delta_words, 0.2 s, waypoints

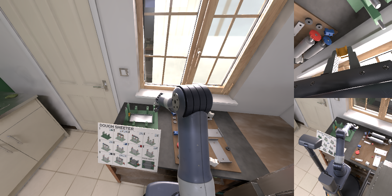R 161 568 634, 28 75 59, -86 -7 50, 25. Base. Camera 798, 0 61 79, 100 0 0

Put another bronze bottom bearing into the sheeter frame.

R left 89 up 5 near 2 tipaway 4 ccw 24 tipright 5 close 12 B500499500
